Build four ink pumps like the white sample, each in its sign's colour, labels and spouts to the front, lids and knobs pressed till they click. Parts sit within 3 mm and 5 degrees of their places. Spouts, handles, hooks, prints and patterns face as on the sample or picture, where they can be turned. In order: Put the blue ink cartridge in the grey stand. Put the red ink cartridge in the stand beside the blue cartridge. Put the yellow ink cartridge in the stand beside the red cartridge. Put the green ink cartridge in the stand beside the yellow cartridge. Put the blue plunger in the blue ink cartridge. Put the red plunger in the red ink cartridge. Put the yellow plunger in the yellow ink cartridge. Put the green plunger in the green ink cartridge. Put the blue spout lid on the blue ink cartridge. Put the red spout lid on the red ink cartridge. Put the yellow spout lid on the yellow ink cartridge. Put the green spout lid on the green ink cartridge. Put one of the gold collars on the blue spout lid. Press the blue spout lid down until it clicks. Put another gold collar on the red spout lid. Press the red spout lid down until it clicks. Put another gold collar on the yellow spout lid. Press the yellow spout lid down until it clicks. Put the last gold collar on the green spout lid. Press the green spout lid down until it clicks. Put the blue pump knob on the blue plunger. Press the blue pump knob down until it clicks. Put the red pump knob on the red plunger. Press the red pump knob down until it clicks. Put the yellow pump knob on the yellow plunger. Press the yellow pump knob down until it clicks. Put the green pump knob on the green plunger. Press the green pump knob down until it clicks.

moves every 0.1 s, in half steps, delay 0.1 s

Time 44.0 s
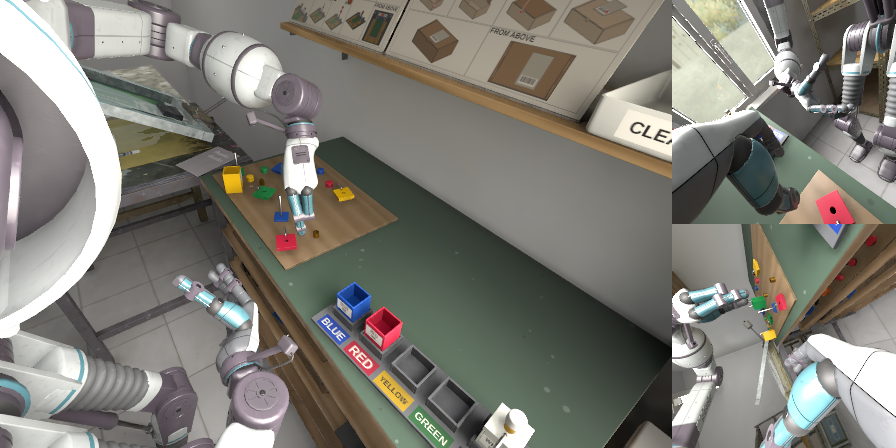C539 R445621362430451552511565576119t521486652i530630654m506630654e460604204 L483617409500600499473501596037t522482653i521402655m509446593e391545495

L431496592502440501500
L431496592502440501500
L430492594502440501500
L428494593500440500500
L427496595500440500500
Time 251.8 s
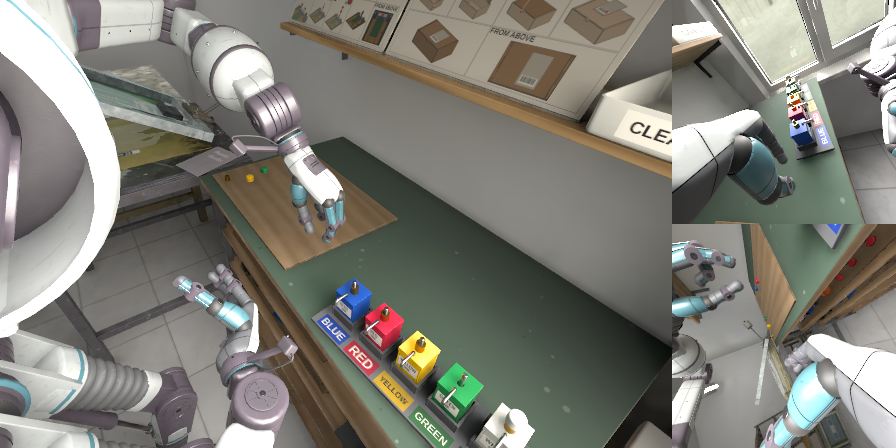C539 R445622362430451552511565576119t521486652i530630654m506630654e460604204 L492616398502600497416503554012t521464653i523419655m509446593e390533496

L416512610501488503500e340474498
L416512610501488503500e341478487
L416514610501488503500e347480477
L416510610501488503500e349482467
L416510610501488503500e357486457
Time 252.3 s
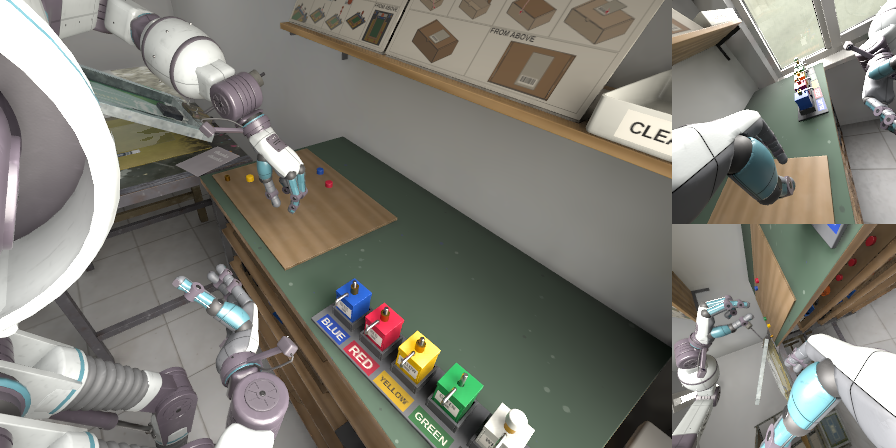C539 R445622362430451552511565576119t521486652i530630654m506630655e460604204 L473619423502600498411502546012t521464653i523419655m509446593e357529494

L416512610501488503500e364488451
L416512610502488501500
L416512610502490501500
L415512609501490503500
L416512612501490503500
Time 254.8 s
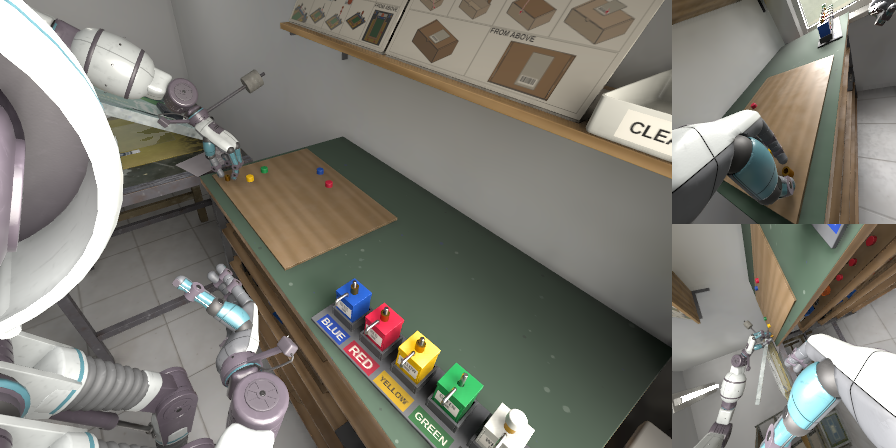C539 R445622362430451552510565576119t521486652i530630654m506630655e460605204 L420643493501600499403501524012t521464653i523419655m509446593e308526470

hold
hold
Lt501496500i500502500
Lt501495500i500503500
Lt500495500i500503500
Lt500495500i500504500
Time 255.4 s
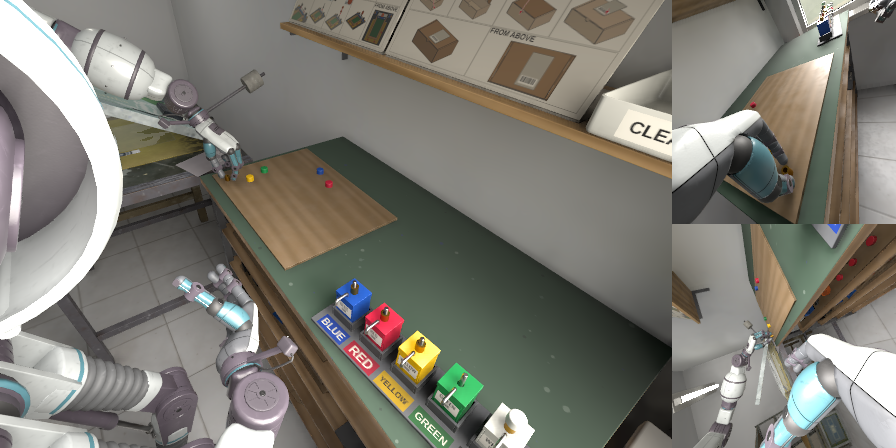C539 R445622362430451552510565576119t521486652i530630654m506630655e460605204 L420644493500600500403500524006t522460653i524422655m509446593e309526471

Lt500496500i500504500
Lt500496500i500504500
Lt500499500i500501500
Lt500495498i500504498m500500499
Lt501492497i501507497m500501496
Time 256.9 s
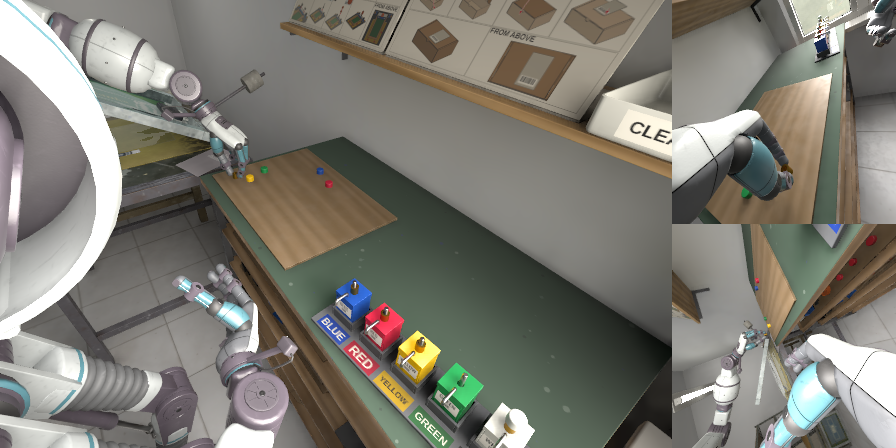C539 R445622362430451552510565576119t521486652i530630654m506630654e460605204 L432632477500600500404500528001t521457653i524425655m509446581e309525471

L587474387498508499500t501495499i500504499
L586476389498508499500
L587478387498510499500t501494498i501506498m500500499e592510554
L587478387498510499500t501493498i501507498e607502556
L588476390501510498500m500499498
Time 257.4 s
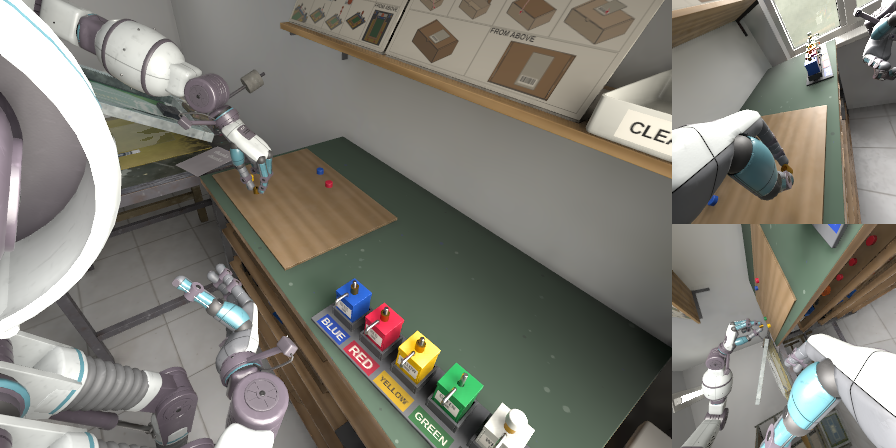C539 R445621362430451552510564576119t521486652i530630654m506630654e460604204 L454626449500600499407500535002t521457653i524425654m509445581e327527482

L584480388498512499500t502492498i501507498
L585480386498512499500
L586478389498510499500m500500499e647514536
L587478387499510497500i501508498e656514527
L588476390499512497500e661514516
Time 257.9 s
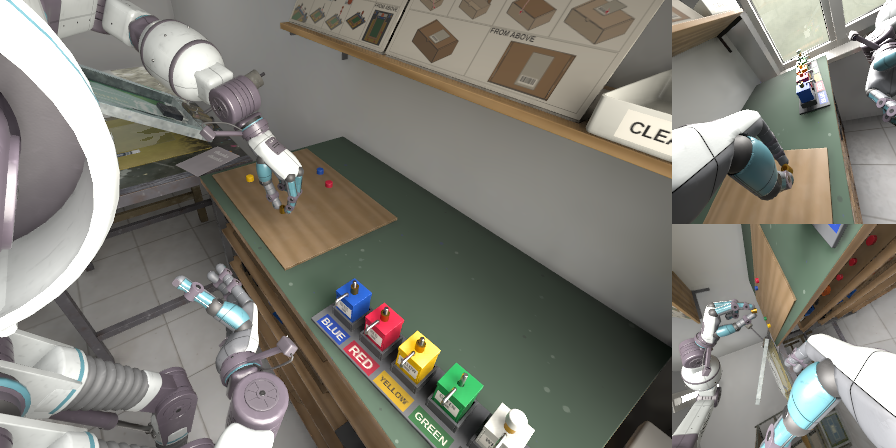C539 R445622362430451552510565576119t521486652i530630654m506630655e460604204 L476621421500600499410500544002t521456653i524425654m509444579e360529494

L587478387499512497500e663518506
L586478389501512498500t501494498i501506498
L586478389501512498500t501493498i501507498
L586476389498512499500t501494498i501506498e660514472
L586478389498510499500t502492498i501507498e658508460
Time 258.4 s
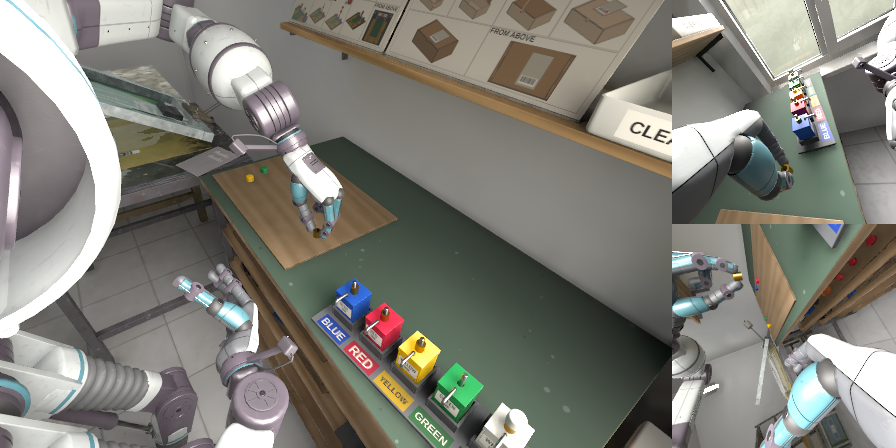C539 R445622362430451552510565576119t521486652i530630654m506630654e460604204 L498615393501600499415501553002t521457653i524425654m509444579e402533495

L586478389499510497500e651506451
L586478389499510497500e643504443
L586478389499510497500e639502433
L586478389501510498500e633498426
L586478389499510497500e625496420
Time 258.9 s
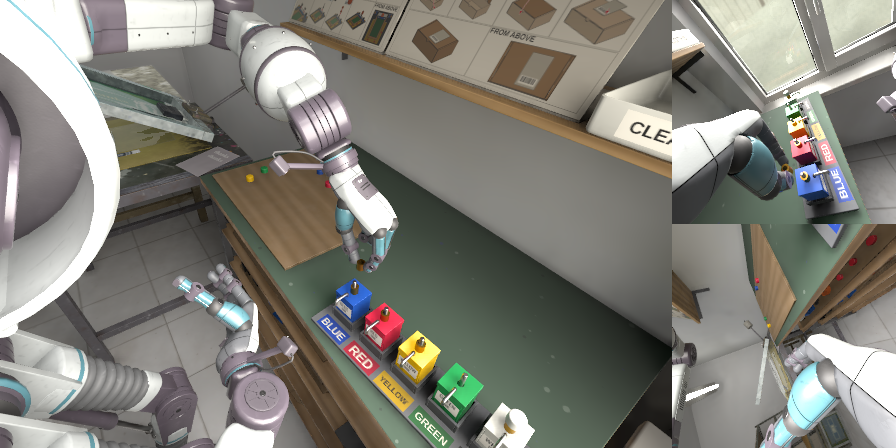C539 R445622362430451552510565576119t521486652i530630654m506630654e459604204 L521609362501600499421501561002t522456653i524425654m509444579e447534478

L586478389499510497500
L586482389499510497500
L588482390499508497500e601496404
L584492394499508497500e591498404
L579502401499506497500e579504405
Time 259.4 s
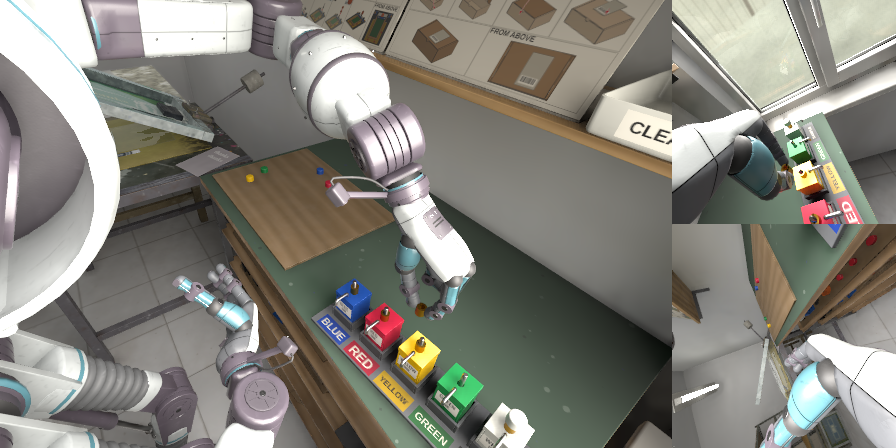C539 R445621362430451552510564576119t521486652i530630654m506630655e460604204 L543605334501600499426502567001t522456653i524425654m509444579e474532455

L566520417501504498500
L549532440499504497500
L530536465
L514532487499502497500
L504522500
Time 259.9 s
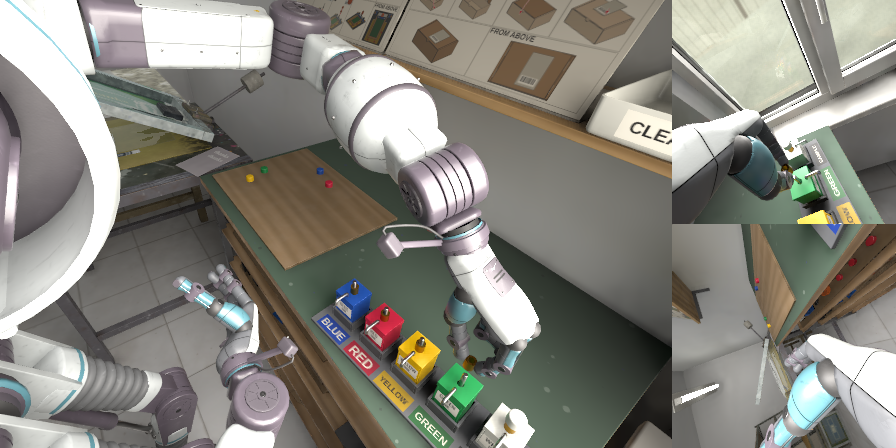C539 R445622362430451552510565576119t521486652i530630654m506630655e460604204 L554611320501600498428502569001t522456653i524425654m509444579e484537441

Lt501495499i500505499
Lt501498500i500502500m500500501
Lm500501503
Li500503499m500501504
Lt501496499i501505499
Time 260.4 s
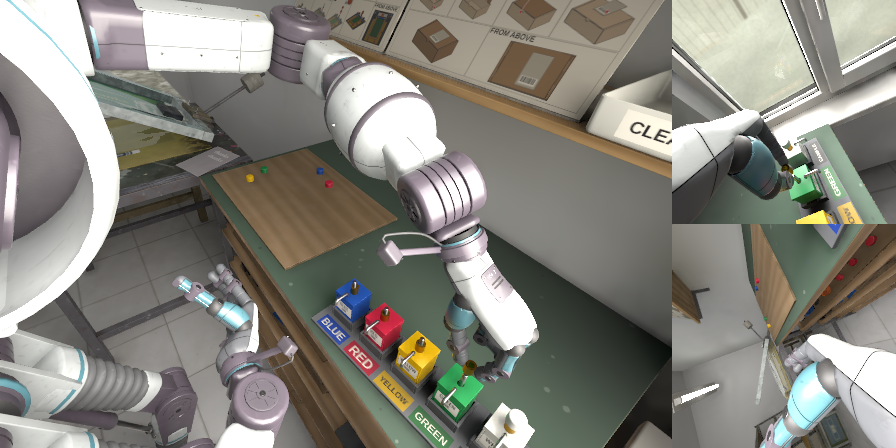C539 R445622362430451552510565576119t521486652i530630654m506630654e460604204 L554613320502600498428502570002t522457653i524424655m509445580e484539440

L501504503496500498500
L500510504494500498500
L500514506494500498500
L498512504496500498500
L499512502
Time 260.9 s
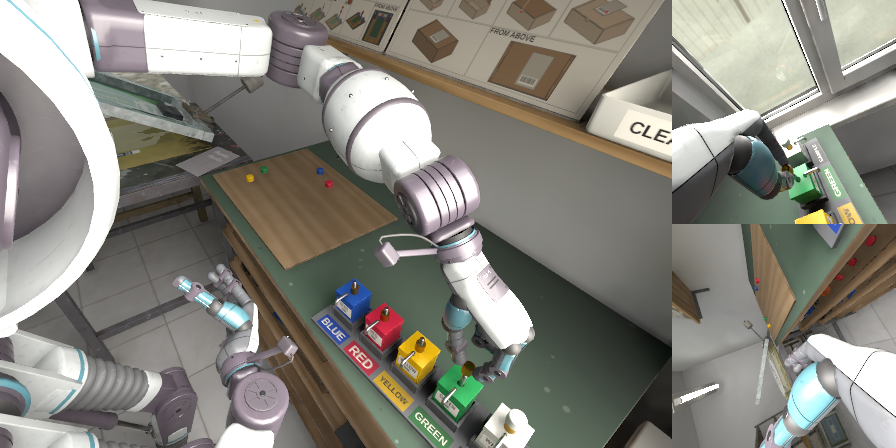C539 R445622362430451552510565576119t521486652i530630654m506630654e460604204 L554615321503600495428505570002t522457653i524425655m509445583e483541442

L500512500
L501514498e501502498
L501512498
L500512500
L499512502
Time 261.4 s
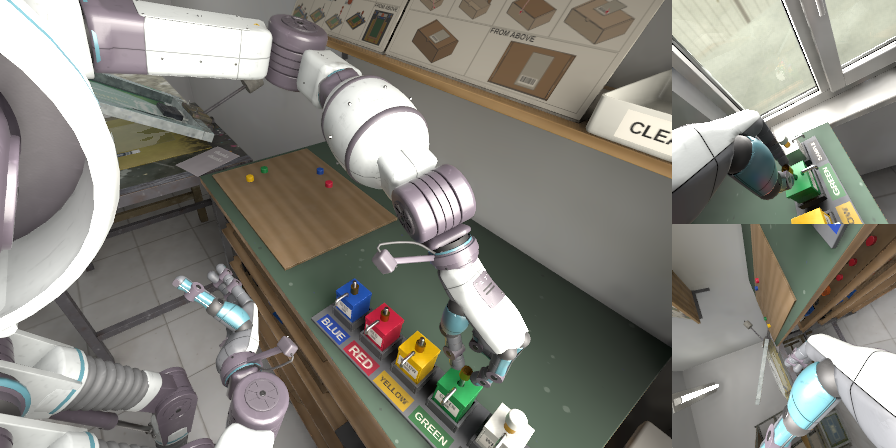C539 R445622362430451552510565576119t521486652i530630654m506630655e460604204 L554618320503600495428506570002t522457653i524425655m509445583e482543442

L499512502
L500512500
L500514500
L500514500
L500512500
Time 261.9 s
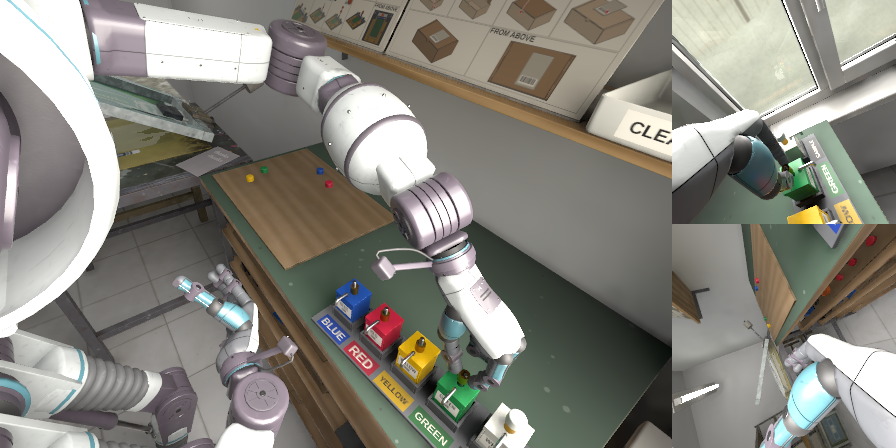C539 R445622362430451552510565576119t521486652i530630654m506630655e460604204 L554621321503600495428506570002t522457653i524425655m509445583e482545441

L500512500
L500512500
L500512500
L500508500
hold
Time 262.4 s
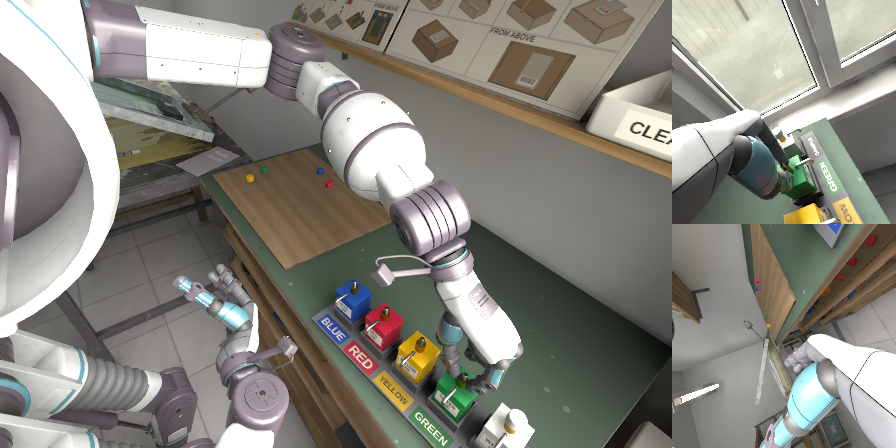C539 R445622362430451552510565576119t521486652i530630654m506630655e460604204 L554624321503600495428506570002t522457653i524425655m509445583e482547441

Lt501495499m500500501
Lt501496499
Lt501495499
L500504500t501494499i500506498m500500499
L500508500t501493499i501507498m500500498
L500512500t501492498i501508498m500499497
L501516498t501491497i501508497m500499497
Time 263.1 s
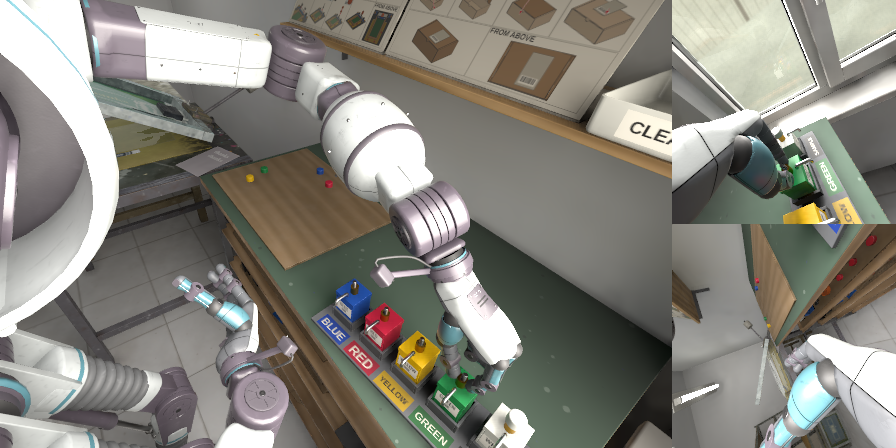C539 R445622362430451552510565576119t521486652i530630654m506630655e460604204 L554624321503600495428506570001t522456653i524425655m509445582e482548441

L501520498i501509497
L501524498m500500498
L501528498t501491498i501508498
L501532498
L502536501e497518497
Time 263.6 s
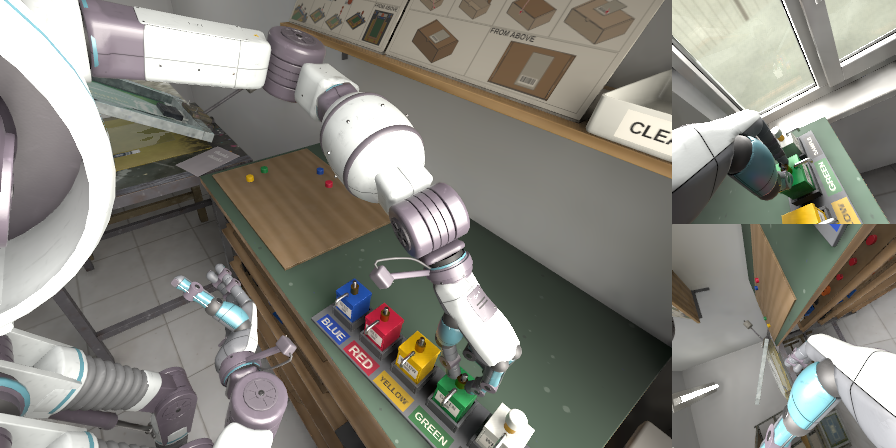C539 R444622362430451552511565576119t521486652i530630654m506630655e460604204 L554624320503600495428505570001t520456653i524425655m509444579e482548440

L502542501e496522498
L504546500e494526498
L504504500500500500500
hold
hold
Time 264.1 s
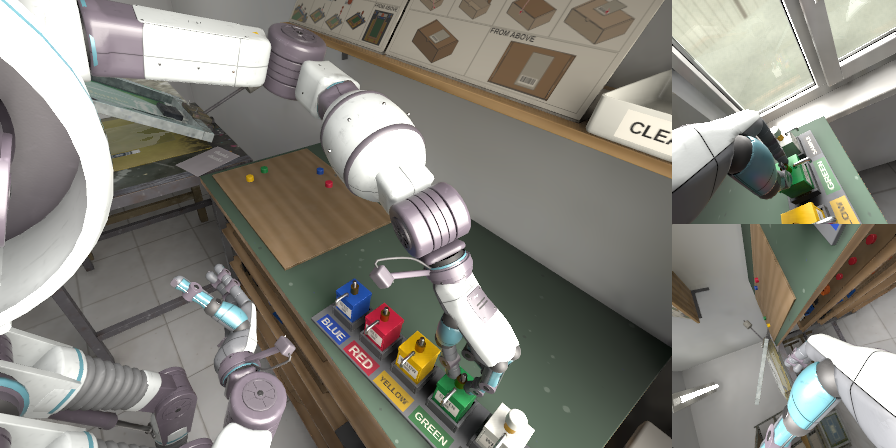C539 R445622362430451552510565576119t521486652i530630654m506630655e459604204 L554624320502600496429504570000t520455653i524425655m509444579e483547440

hold
hold
hold
L502504501
L502502501498500499500
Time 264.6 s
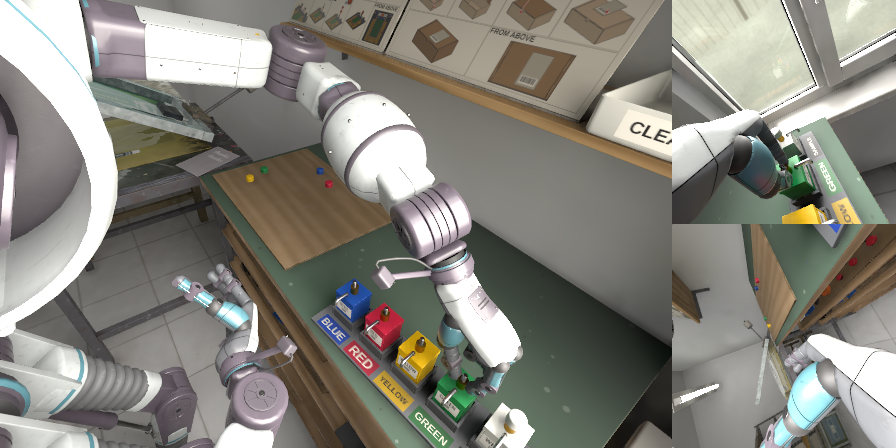C539 R445622362430451552511565576119t521486652i530630654m506630655e460604204 L554624320503600496429505570000t520455653i524425655m509444579e482547440

hold
hold
L500502500
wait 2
Lt501496499i501504499
Lt501500500i500501500
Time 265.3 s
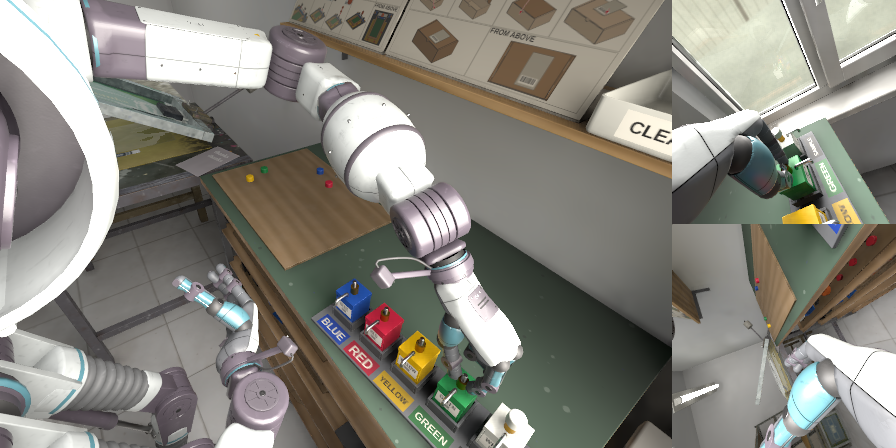C539 R445622362430451552510565576119t521486652i530630654m506630655e460604204 L554624320503600495429506570000t520455653i524425655m509444579e482548441

Lt500501500i500499500
Lt500501500
Lt500501500i500499500
Lt500502500i500499500
Lt500507500i499495499m500500501
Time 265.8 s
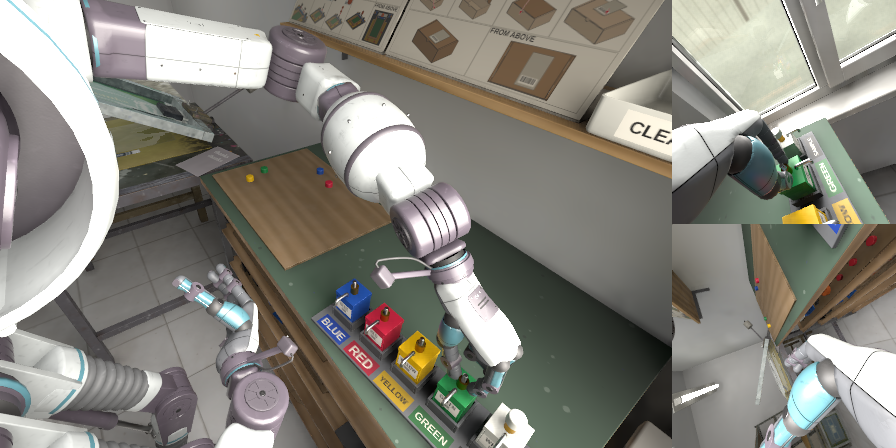C539 R445622362430451552510565576119t521486652i530630654m506630655e460604204 L554624320503600495429506570003t520456653i524423655m509444579e482548441

Lt501511500i499494499m500500502
Lt501512501i499496500m500502509
Lt502510501i500499501m499501511
L499494502t501507501m499501509
L500482500t500502500i500502500m499500506
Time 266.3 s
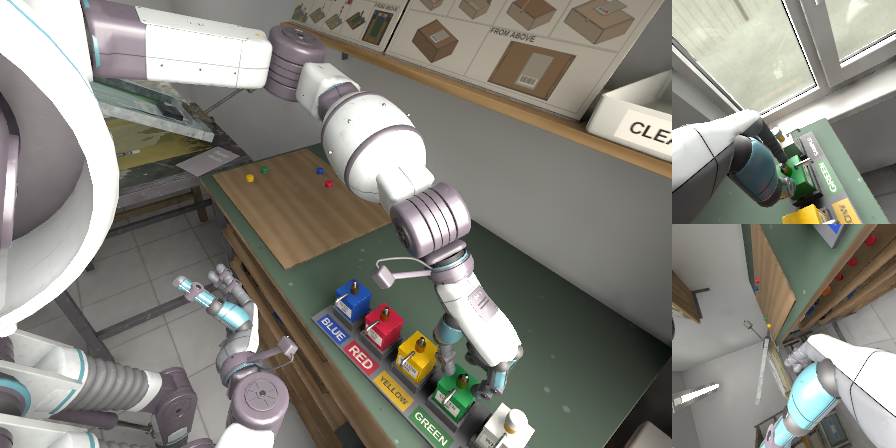C539 R445622362430451552510565576119t521486652i530630654m506630655e460604204 L554624320503600495429506570016t522468653i523418655m509446588e482548441

L500464500t500497500m500500503
L498450499t500496500
L496448516500498500500t500496500m500499501e497462518
L489458537e483464534
L477478569500496500500e462476558
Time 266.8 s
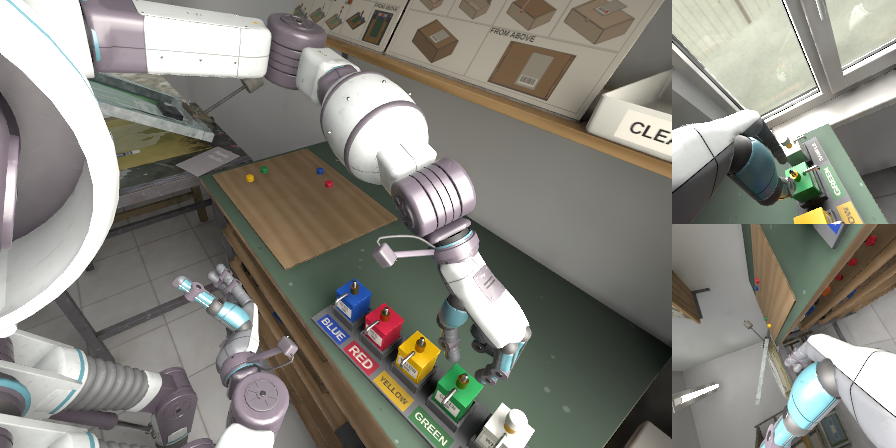C539 R445622362430451552510564576119t521486652i530630654m506630655e460604204 L553614323503600495428506569012t522465653i523419655m508446592e481541445

L469490600500494500500e440484579
L461500623501492503500e424488592
L456506634501492503500e412488595
L455512637501490503500e404490594
L455514637501490503500e400490588
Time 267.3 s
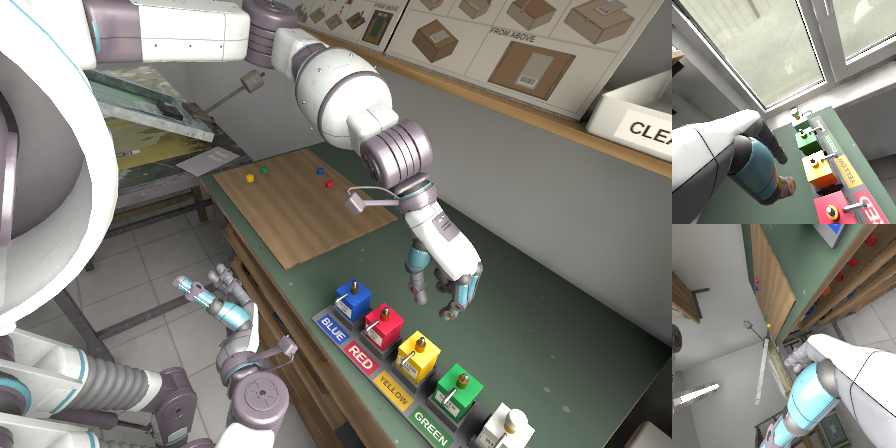C539 R445622362430451552511565576119t521486652i530630654m506630655e460604204 L545613349503600495424506565012t522465653i523419655m508445593e467538462

L455516637501490503500e397488580
L456516635501490503500e395486573
L455516637501488503500e391484567
L456516635501488503500e392484561
L455516637501488503500e391482552
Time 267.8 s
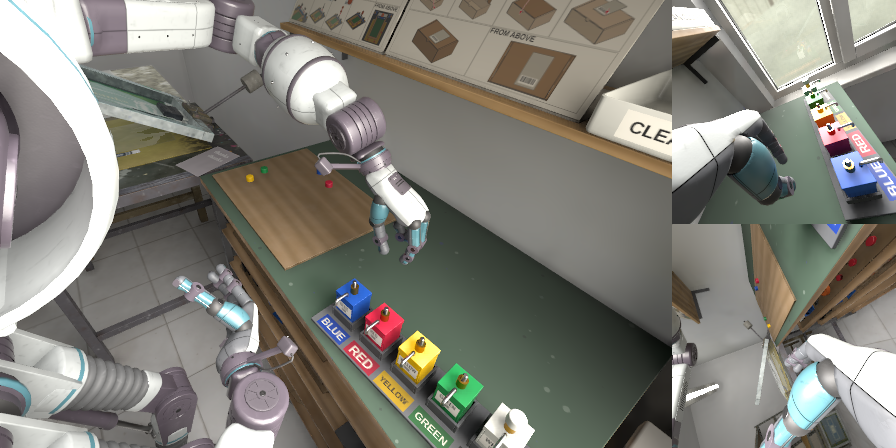C539 R445622362430451552511565576119t521486652i530630654m506630655e460604204 L534617383503600496418505557012t522465653i523419655m508445593e440536482

L456518635501488503500e392484545
R500500500 L458514636501486503500e393482537
L456518635501486503500e395484532
L455514637502486501500e398484524
L455518637502488501500e403486520
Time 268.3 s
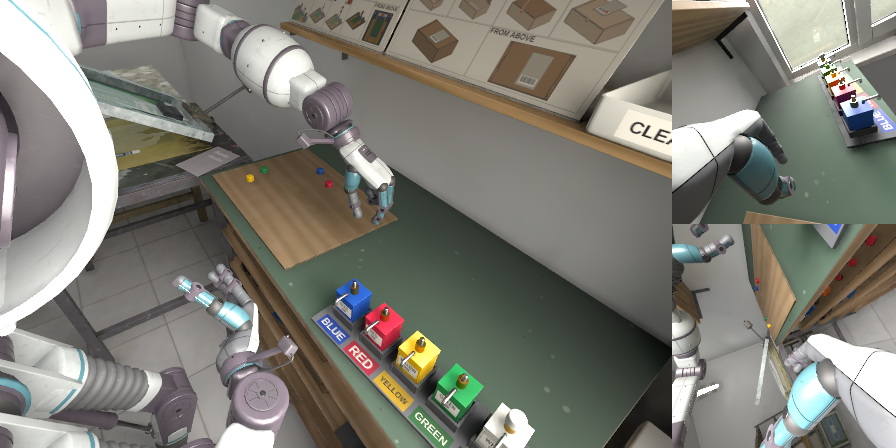C539 R445622362430451552511565576119t521486652i530630654m506630655e460604204 L522621418502600497412504548012t522465653i523419655m508445593e412532493

L455516637503488503500e407488515
L458516636501488503500e413490511
L456516635501488503500e417494506
L455516637502488501500e420496503
L456514635502488501500e428498500
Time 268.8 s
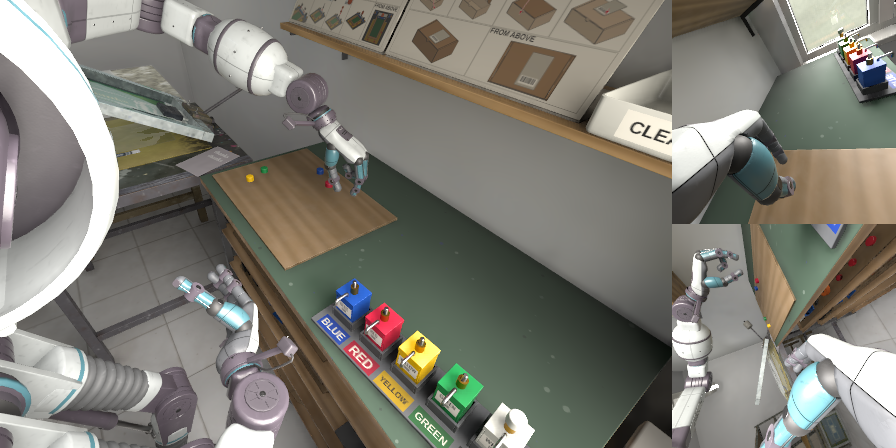C539 R445622362430451552511565576119t521486652i530630654m506630655e460604204 L510625455502600498407502537012t522465653i523419655m508445593e385529497

L456518635502488501500e435502499
L458516636502488501500e447506497
L455520637501490503500e451508497
L457522632501492503500e465512496
L461524623502492501500e469512496
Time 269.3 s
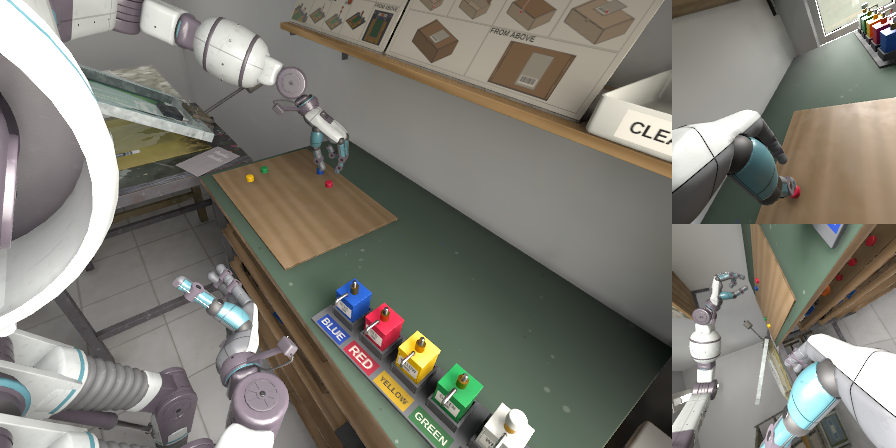C539 R445622362430451552511565576119t521486652i530630654m506630654e460604204 L499630489501600498404501529012t522465653i523419655m508445593e371531496

L467526603502492501500
L472532582502494501500
L483528556
L492526529
L498520510502498501500
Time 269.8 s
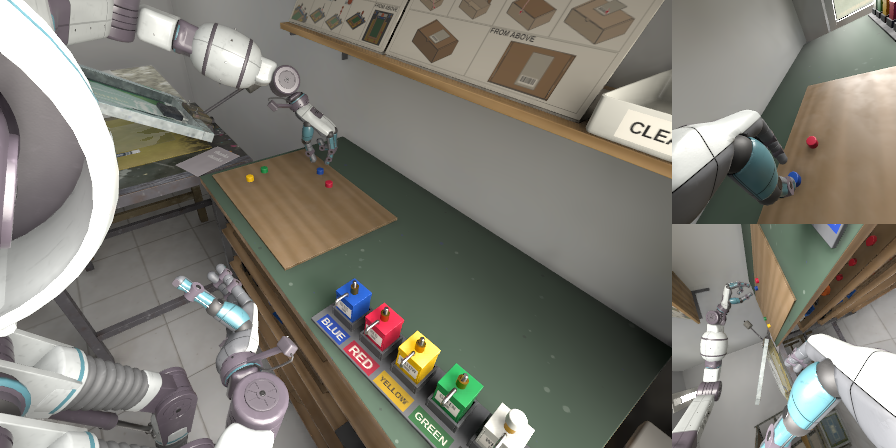C539 R445622362430451552511565576119t521486652i530630654m506630655e460604204 L493636508501600499403501525012t522465653i523419655m508445593e369535495

L499510502
hold
hold
L501508498t500503500i500497500
L503516497502502501500t500504500i500496500
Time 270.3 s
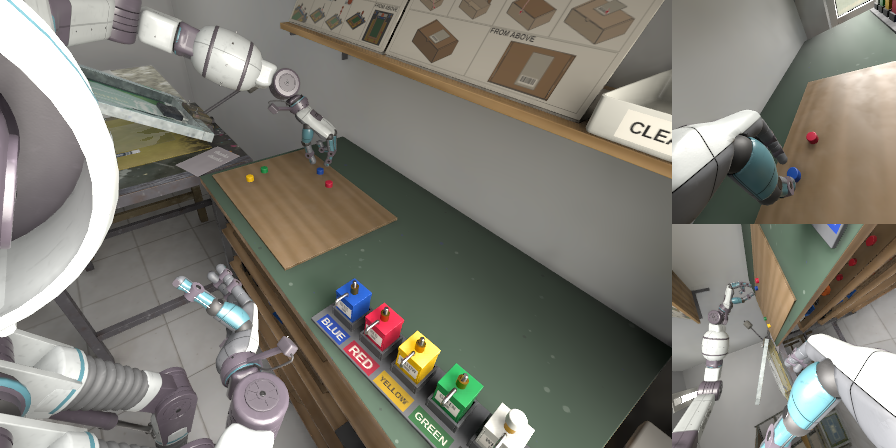C539 R445622362430451552510565576119t521486652i530630654m506630655e460604204 L493638508500600499403501524013t522465653i523419655m508445593e369535495

L503526497
L503528499
L501524498t500501500
L501516498
Le506496500
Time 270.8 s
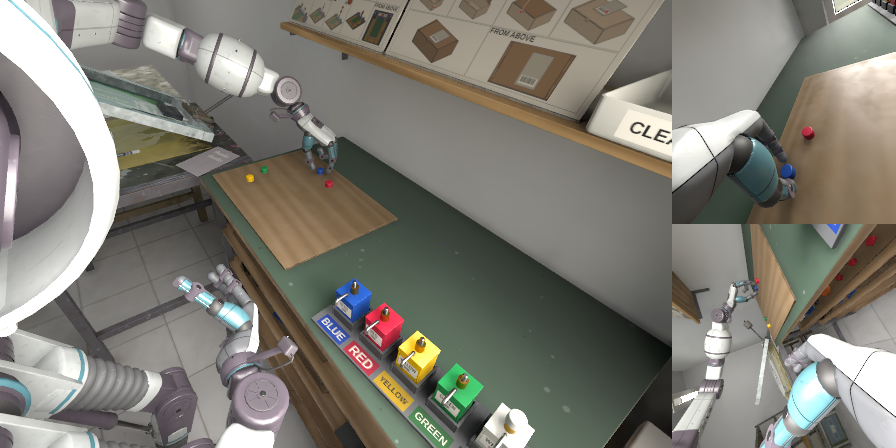C539 R445622362430451552510565576119t521486652i530630654m506630654e460604204 L493643507500600500403500525018t521468653i523415655m508445593e371538495

L500502500
hold
hold
hold
Lt500496500i500504500
Lt500495500i500506500
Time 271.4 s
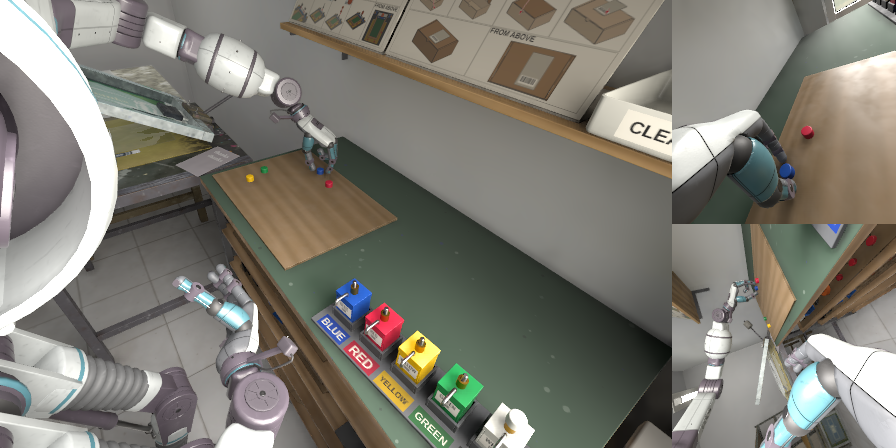C539 R445622362430451552510565576119t521486652i530630654m506630654e459604204 L493644507500600500403500525017t522468653i523416655m508445593e372537495

Lt500495500
Lt500496500i501506500
Lt500496500i501506500
Lt500500499i500502500
Lt500495498i500506498m500500499
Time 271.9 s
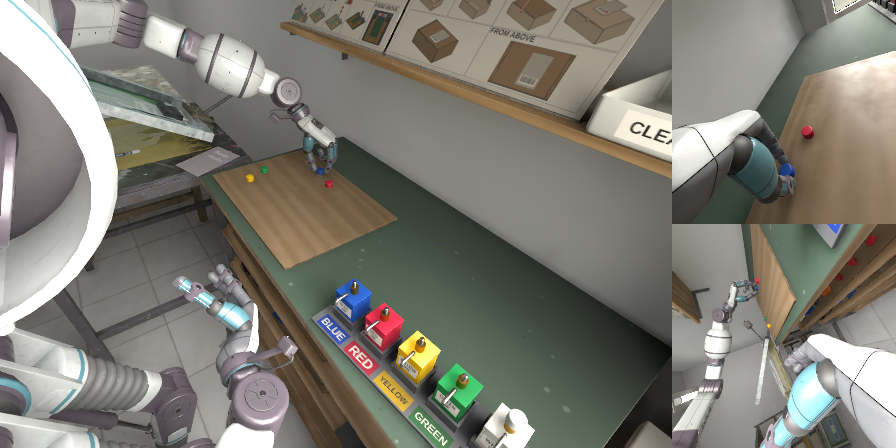C539 R445622362430451552510565576119t521486652i530630654m506630655e459604204 L493644507500600500403500525010t522464654i524422656m508445593e372537495

Lt501489497i502511496m500501496
Lt501485496i502513495
Li502512496m500500496
L500494500m500500496
L500482500m500500496
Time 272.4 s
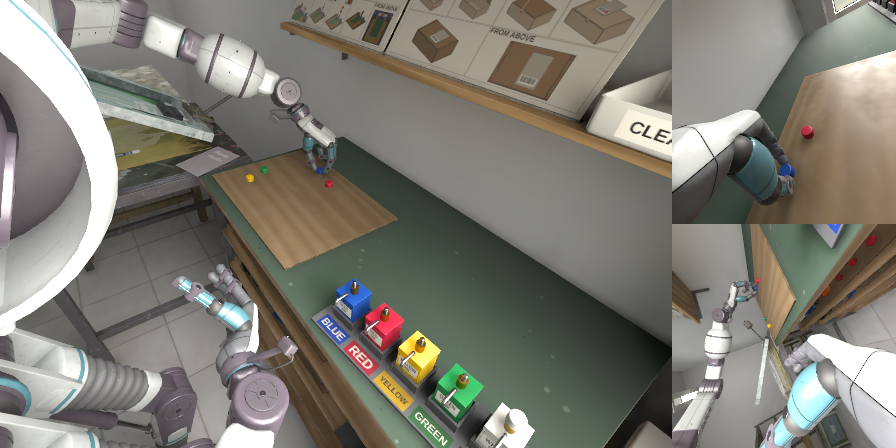C539 R445622362430451552510565576119t521486652i530630654m506630654e459604204 L493644507500600500403500525008t521463653i524424654m508446588e372537495

L502468490t503486497m500500496
L505460472500502500500
L509456443500506500500m500500496
L513454412500508500500e490472502
L516456385500510500500m500500496e497470503
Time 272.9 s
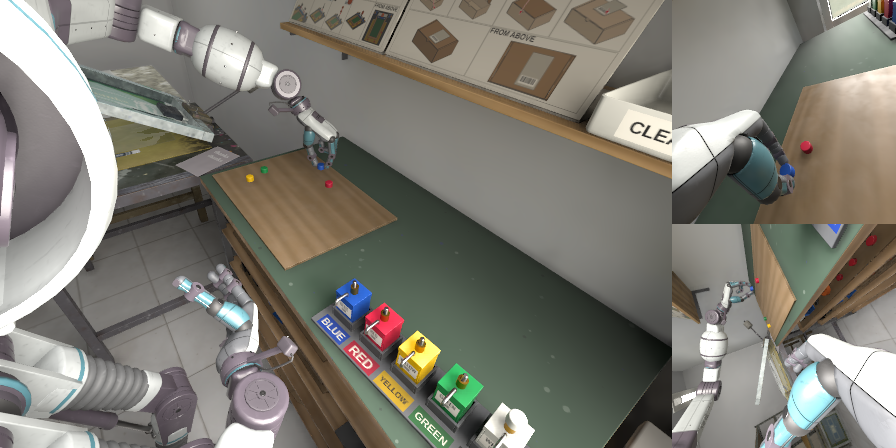C539 R445622362430451552510565576119t521486652i530630654m506630654e459604204 L494635500500600500404500528007t521462653i524424654m509446582e369534495

L520458370498512499500e507476503
L520462365498514499500m500499498e516484503
L521466363498514499500e523490503
L521468363498516499500e533490503
L521468363498516499500e544490503
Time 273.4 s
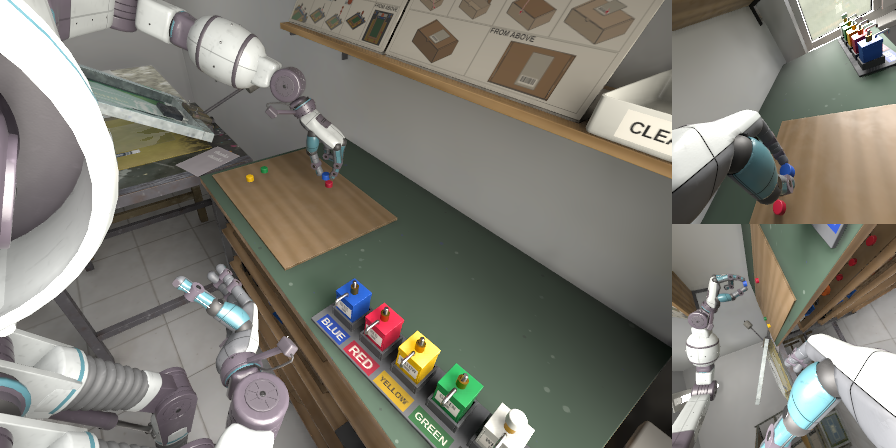C539 R445622362430451552510565576119t521486652i530630654m506630654e459604204 L499625468501600501407501537008t521462653i524424654m509445579e372529496

L521468363497516501500e550492504
L519468363497516501500e558496503
L521468363498516499500e565496501
L521468363498516499500e574494499
L521468363498516499500
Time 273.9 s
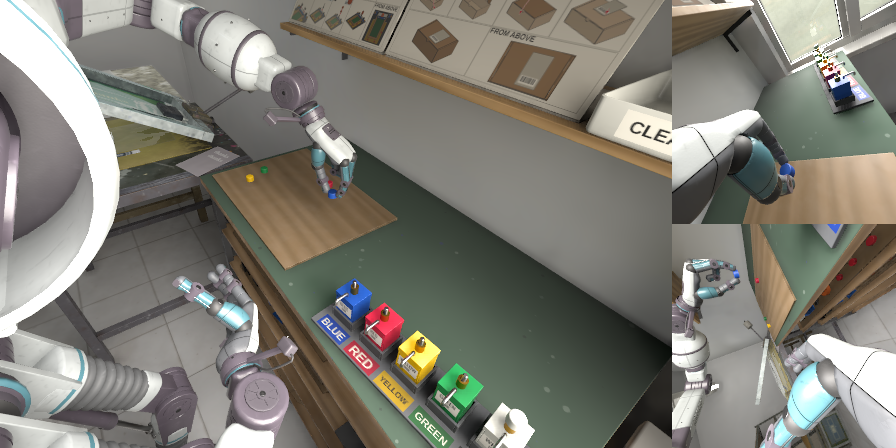C539 R445622362430451552510565576119t521486652i530630654m506630655e460604204 L505617430501600500414501551008t521462653i524424654m509445579e389526497

L521468363500516500500
L521470363500516500500e597502487
L521468363498516499500e604500481
L522470362498516499500e608502476
L519478363498514499500e614510468
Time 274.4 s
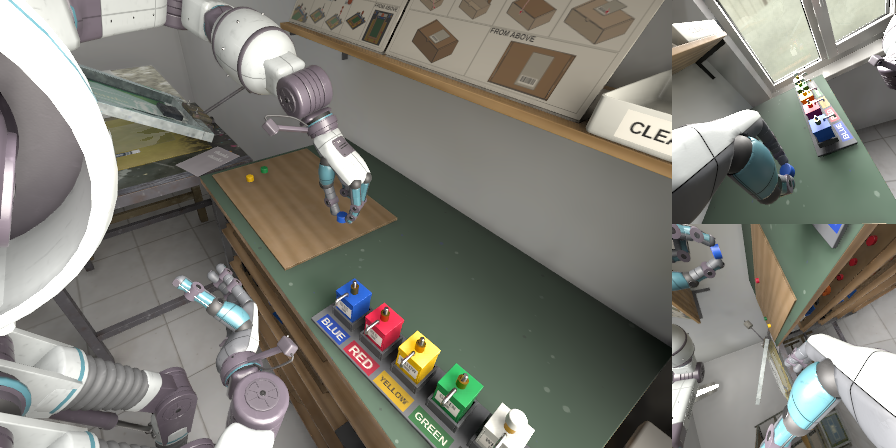C539 R445622362430451552510564576119t521486652i530630654m506630655e459604204 L510610399501600500421501561008t521462653i524424654m509445579e408526494

L519482367499512497500e611516462
L517496377499510497500e607520458
L515510398498508499500
L510524424500506500500
L506532455500504500500
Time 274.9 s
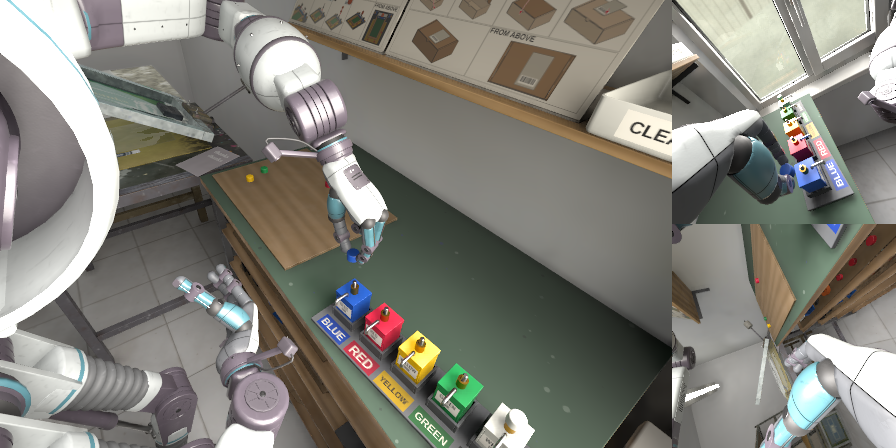C539 R445622362430451552510564576119t521486652i530630654m506630654e459604204 L514608369502600499427502568008t521462653i524424654m509445579e435530485

L502530479
L500522496499502497500
Lt504486496
hold
hold
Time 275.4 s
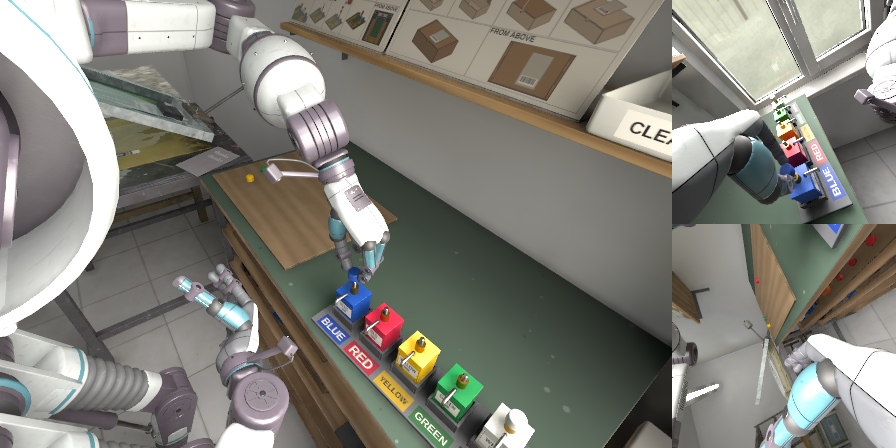C539 R445622362430451552510565576119t521486652i530630654m506630655e460604204 L514614365502600499428502570008t522462653i524424654m509445579e440536482

hold
L502500501
L504504502501500503500
L504508500502500505500
L504510500
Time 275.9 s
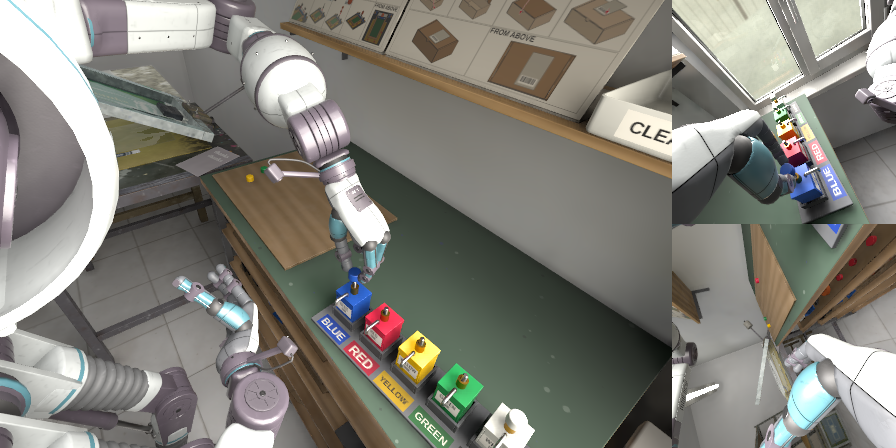C539 R445622362430451552510565576119t521486652i530630654m506630654e460604204 L515614365501600500428501570008t523462653i524423654m509445579e441536481

L503510499501500503500
L502510501
L500512500t501487496
L500512500
L500512500
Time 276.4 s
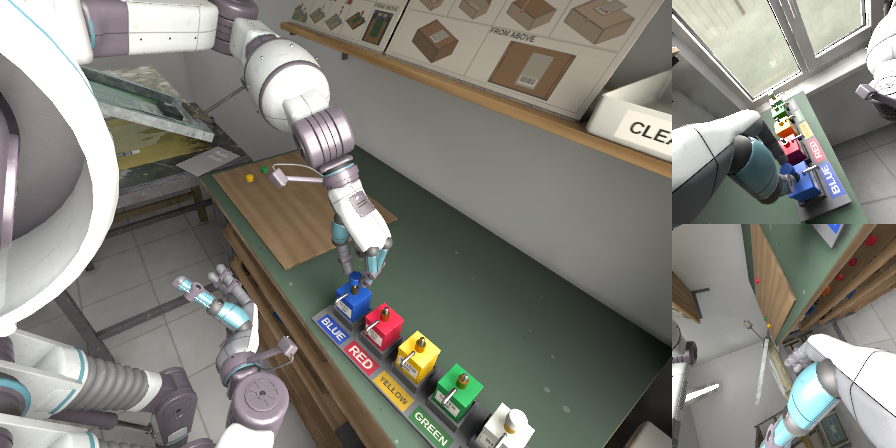C539 R445622362430451552510565576119t521486652i530630654m506630655e460604204 L515617365500600500428500570008t523462653i524424654m509445579e442537480

L500510500
L500510500
L500506500
hold
hold
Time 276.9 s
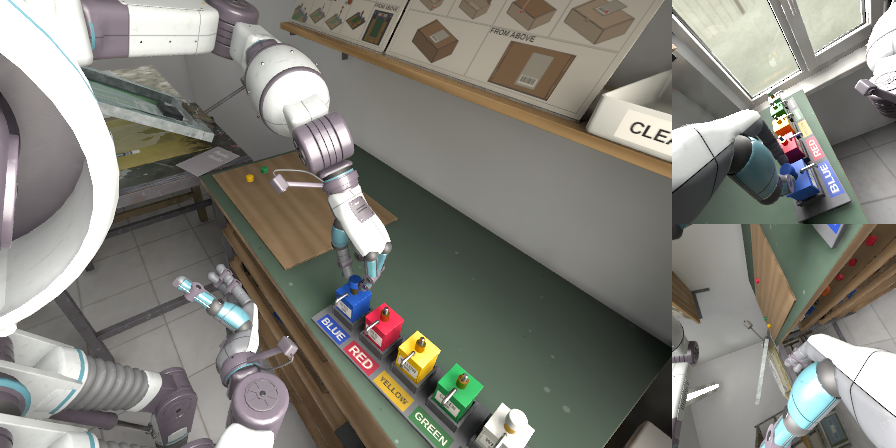C539 R445622362430451552510565576119t521486652i530630654m506630654e460604204 L515619365500600500428500570008t523462653i524424654m509445579e442539480

Lt501490498i501509498
Lt500497499i500503499
Lt500501500i500500499
Li500499500
Lt500501500
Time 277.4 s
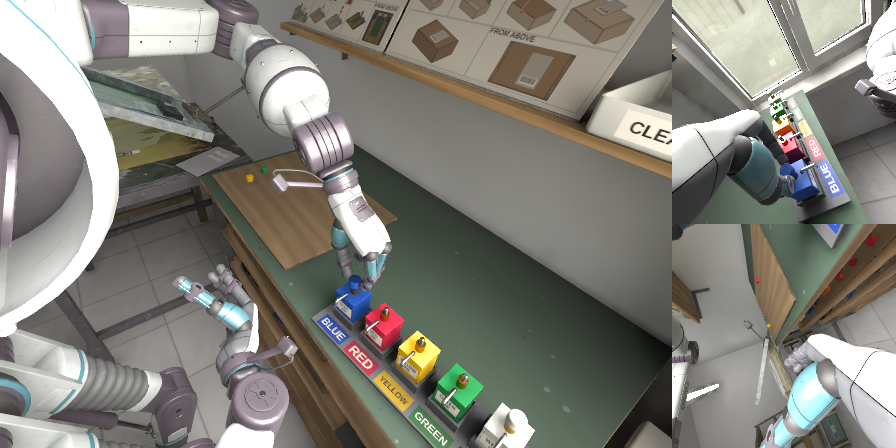C539 R445622362430451552510565576119t521486652i530630654m506630654e460604204 L515619365500600500428500570010t522464653i523422654m509445579e442539480

Li500499500
Lt500503500i500498500
Lt500505500i499494500m500500502
Lt499505500m500503505
Lt499502500m500500507
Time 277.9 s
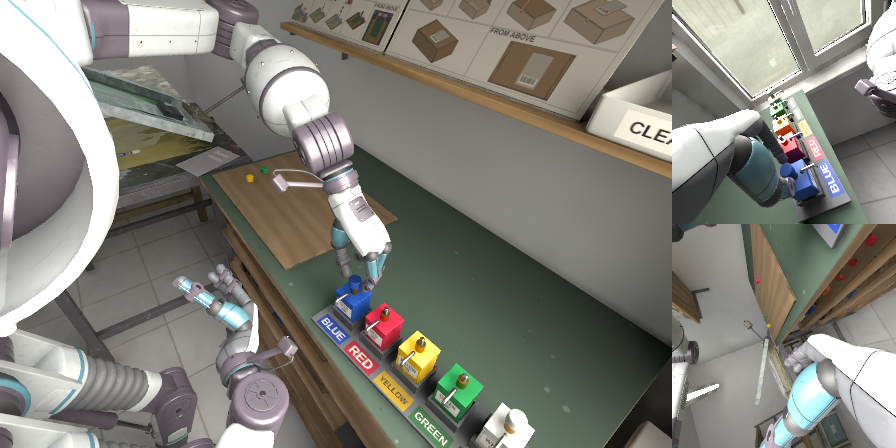C539 R445622362430451552510565576119t521486652i530630654m506630654e460604204 L515619365500600500428500570016t522467653i523418655m509445580e442539480

Lm500500508
L500490500m500499507
L499480502m500500507
L494470508497500497500m500500504e485480511
L487472514494500493500e468484519
